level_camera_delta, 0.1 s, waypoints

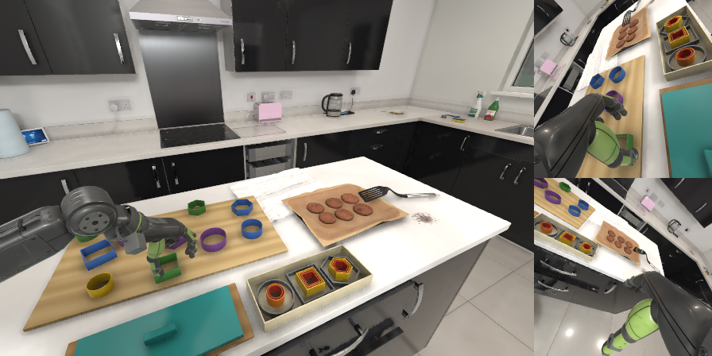R 419 243 155, 0 100 0, -16 0 99, 96, tips 15 -12 123, 21 106 124, 4 106 125, -13 107 122, -28 104 102. L -212 409 375, 0 100 1, -62 0 -79, 60, tips 15 -9 124, 24 -84 125, 7 -85 126, -10 -40 66, -21 -39 60. Base. Camera 1441, 0 46 89, 100 0 0

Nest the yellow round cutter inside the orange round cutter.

R500500500500502500500t500500500 L446500495500509501499t500500500i500500500m500500500r500500500l500500499 B499500500
